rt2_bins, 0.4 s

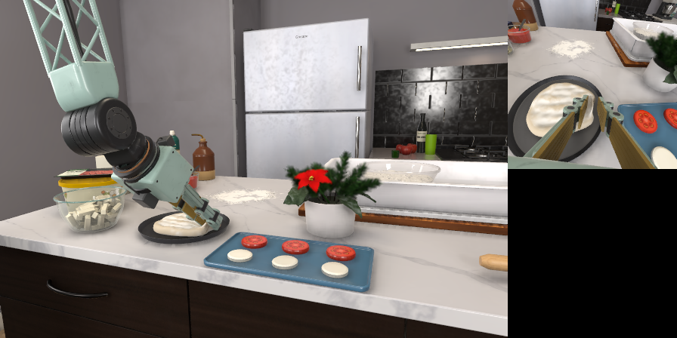R 530 -603 37, 73 -16 -67, -21 -98 0, 27. Base. Camera -153 -986 286, 92 35 -17, 36 -93 -2

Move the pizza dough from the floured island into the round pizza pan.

0 124 129 154 129 128 129 216 128 128 128
